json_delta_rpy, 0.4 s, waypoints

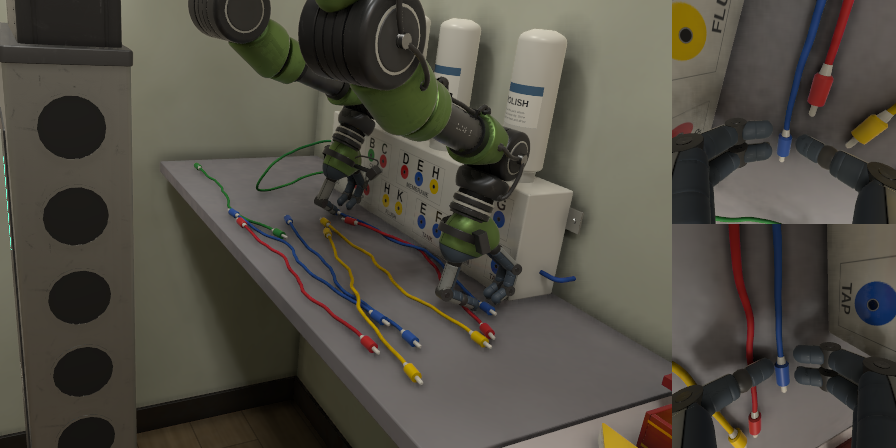R 453 -128 7, 32 -16 -93, 94 -11 34, 17, tips 0 -18 130, 12 17 130, -12 16 131. L 431 309 13, 14 19 -97, -90 -38 -21, 20, tips 0 19 129, 12 -18 131, -12 -18 131. Base. Camera -191 -803 436, 46 82 -34, 89 -46 9

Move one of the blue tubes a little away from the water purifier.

{"right": {"position": {"x": -16.0, "y": 3.1, "z": -5.4}, "rotation": {"roll": 0.9, "pitch": 6.8, "yaw": -4.9}, "grip": 0.14, "thumb": {"thumb_x": 0.0, "thumb_y": 0.0, "thumb_z": -0.3}, "index": {"index_x": 0.0, "index_y": 0.9, "index_z": 0.3}, "middle": {"middle_x": 0.0, "middle_y": -0.1, "middle_z": 0.1}}, "left": {"position": {"x": 0.5, "y": -0.4, "z": -10.6}, "thumb": {"thumb_x": 0.0, "thumb_y": 0.7, "thumb_z": 0.5}, "index": {"index_x": 0.0, "index_y": -0.1, "index_z": 0.5}, "middle": {"middle_x": 0.0, "middle_y": -0.7, "middle_z": 0.5}}, "base": {"forward": 0.0, "left": 0.5, "turn_left": 0.0}}
